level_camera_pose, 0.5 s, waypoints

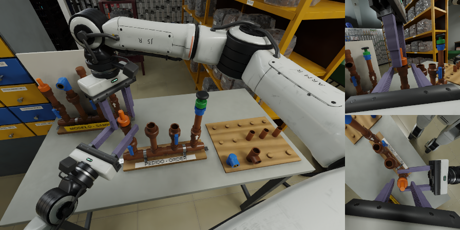R -159 346 328, 0 100 1, -62 0 -78, 57. L -157 382 331, 40 0 92, 92 0 -40, 62. Base. Head -24 45. Camera 606, 0 71 71, 100 0 0
R460587332500600501438500422057 L461596333540500592592500460062 B500500500 E500500

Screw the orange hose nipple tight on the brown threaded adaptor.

R460587332500600500438500422057 L461596333541500591591500459022 E501500
